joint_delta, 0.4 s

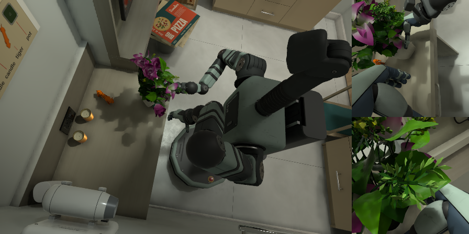R joints 9 49 114 123 -53 26 -73, 466 -142 76, 67 71 -21, 73 -68 0, 81, tips 13 -14 101, 17 88 104, 3 86 105, -11 87 102. L joints 137 7 69 141 55 3 -1, 308 31 162, -8 30 -95, -76 60 25, 81, tips 13 10 103, 18 -89 104, 3 -89 105, -11 -90 102. Torso joints 681. Base. Camera 400 328 1007, -7 -36 -93, -97 -17 14

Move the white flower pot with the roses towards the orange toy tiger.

R503496499495502501501497t500513504i500498501m500494501r500494500 B500500500
